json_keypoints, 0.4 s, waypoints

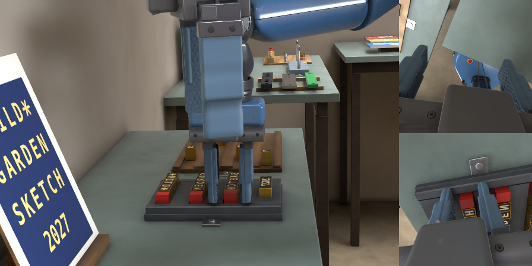R 482 -44 856, 0 0 -100, 97 -26 0, 33. L 550 265 1028, 0 0 -100, 0 -100 0, 94. Base. Camera 630 780 1125, -13 -97 -22, -99 14 -5
{"right": {"points": [481.4, -44.2, 976.5, 456.4, -37.2, 856.3, 507.4, -51.0, 856.6]}, "left": {"points": [550.1, 264.8, 1148.2, 550.0, 207.8, 1028.2, 550.0, 321.8, 1028.2]}, "base": [0.0, 0.0, 0.000]}

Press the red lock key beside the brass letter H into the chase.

{"right": {"points": [481.6, -44.0, 990.9, 472.5, -41.3, 870.9, 491.8, -46.5, 871.0]}, "left": {"points": [549.9, 264.8, 1148.3, 549.9, 207.8, 1028.3, 549.9, 321.8, 1028.3]}, "base": [0.1, 0.0, 0.000]}
